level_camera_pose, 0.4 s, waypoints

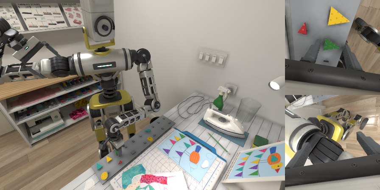R -431 225 605, 50 83 24, -54 52 -67, 110. L -163 702 490, -1 100 0, -68 -1 73, 54. Base. Camera 1489, -1 54 84, 100 2 0
R392556401550583524446552433110 L459676373499600500432499573054 B500500500

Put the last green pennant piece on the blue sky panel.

L459675373499600500432499573035
